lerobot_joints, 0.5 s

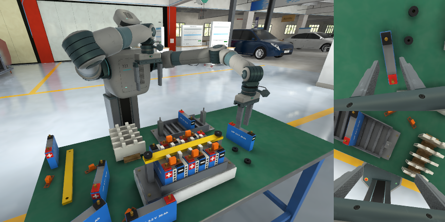R joints 107 20 -72 130 -63 97 -66, 360 -41 298, 0 0 -100, 0 -100 0, 128. L joints 101 28 -111 66 105 -80 25, 755 247 119, 0 0 -100, -18 -98 0, 50. Torso joints 656. Base. Camera 1059 -518 538, -69 59 -42, 65 76 -2
{"right_j1.pos": 107.0, "right_j2.pos": 20.0, "right_j3.pos": -72.3, "right_j4.pos": 129.6, "right_j5.pos": -62.6, "right_j6.pos": 97.2, "right_j7.pos": -66.1, "right_grip.pos": 100, "left_j1.pos": 100.5, "left_j2.pos": 27.5, "left_j3.pos": -110.7, "left_j4.pos": 65.7, "left_j5.pos": 104.9, "left_j6.pos": -79.8, "left_j7.pos": 24.6, "left_grip.pos": 39, "t1.pos": 656.4, "forward.pos": 0.0, "left.pos": 0.0, "turn_left.pos": 0.0}

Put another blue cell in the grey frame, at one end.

{"right_j1.pos": 107.0, "right_j2.pos": 20.0, "right_j3.pos": -72.3, "right_j4.pos": 129.7, "right_j5.pos": -62.6, "right_j6.pos": 97.1, "right_j7.pos": -66.1, "right_grip.pos": 100, "left_j1.pos": 97.8, "left_j2.pos": 27.4, "left_j3.pos": -111.6, "left_j4.pos": 65.6, "left_j5.pos": 104.0, "left_j6.pos": -76.4, "left_j7.pos": 24.2, "left_grip.pos": 8, "t1.pos": 656.6, "forward.pos": 0.0, "left.pos": 0.0, "turn_left.pos": 0.0}
